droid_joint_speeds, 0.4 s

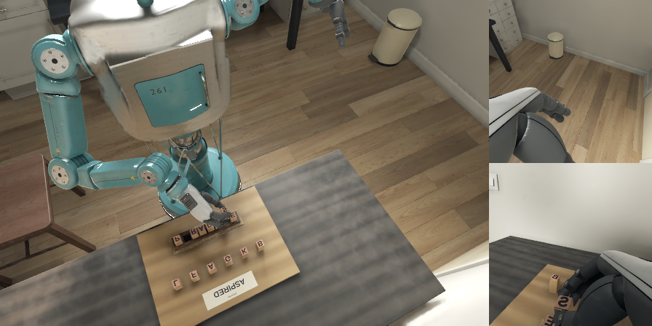R joints 34 24 -50 116 14 -60 74, 484 4 910, 11 60 -79, 99 -3 12, 15, tips 15 31 124, 24 61 126, 7 61 125. L joints 46 124 -6 143 105 -103 -172, 276 447 1194, 64 17 -75, 64 -66 40, 96, tips 15 12 123, 21 -106 124, 4 -106 125. Torso joints 309. Base. Camera 780 -60 1675, -47 21 -86, 41 91 0

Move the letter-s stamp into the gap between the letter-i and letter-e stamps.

[-0.09, 0.04, -0.06, -0.13, -0.11, 0.27, 0.02, 1.00, 0.000, 0.000, 0.000, 0.000, 0.000, 0.000, 0.000, 0.000, 0.000, 0.00, 0.00, -0.01, 0.00, 0.00, 0.00, 0.00, 0.00, 0.000, 0.000, 0.000, 0.000, 0.000, 0.000, 0.000, 0.000, 0.000, 0.001, 0.000, 0.000, 0.000]
